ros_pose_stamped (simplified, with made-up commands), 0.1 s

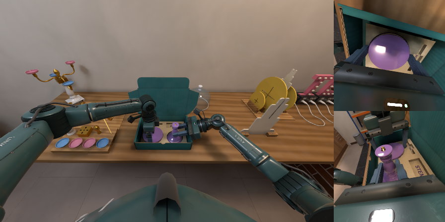R 474 -41 70, 4 93 -37, 100 -4 0, 32. L 488 82 31, 0 -1 -100, 100 1 0, 109. Base. Head 0 41. Camera 113 0 525, 75 0 -66, 0 -100 0
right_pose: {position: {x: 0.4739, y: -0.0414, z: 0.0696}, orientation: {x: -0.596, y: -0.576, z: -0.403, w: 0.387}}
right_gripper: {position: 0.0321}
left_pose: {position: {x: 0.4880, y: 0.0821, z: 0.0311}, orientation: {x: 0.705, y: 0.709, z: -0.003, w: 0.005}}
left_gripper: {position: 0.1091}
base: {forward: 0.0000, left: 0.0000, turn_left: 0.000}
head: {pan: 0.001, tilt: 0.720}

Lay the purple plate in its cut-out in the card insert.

right_pose: {position: {x: 0.4738, y: -0.0416, z: 0.0693}, orientation: {x: -0.596, y: -0.576, z: -0.404, w: 0.387}}
right_gripper: {position: 0.0002}
left_pose: {position: {x: 0.4880, y: 0.0821, z: 0.0312}, orientation: {x: 0.705, y: 0.709, z: -0.001, w: 0.007}}
left_gripper: {position: 0.1033}
base: {forward: 0.0000, left: -0.0002, turn_left: 0.000}
